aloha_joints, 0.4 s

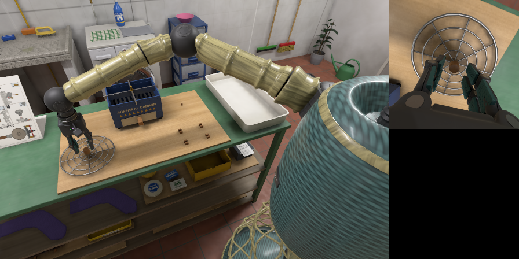R joints 105 18 58 66 -65 -72 -86, 940 -85 85, 0 -1 -100, 81 59 0, 46. Torso joints 638. Base. Camera 360 395 748, 16 -70 -69, -98 -22 1
[1.831, 0.314, 1.012, 1.145, -1.138, -1.262, -1.506, 0.41, 0.638, 0.000, 0.000, 0.000]

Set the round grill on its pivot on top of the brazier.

[1.806, 0.306, 0.994, 1.137, -1.142, -1.230, -1.509, 0.41, 0.638, 0.000, 0.000, 0.000]
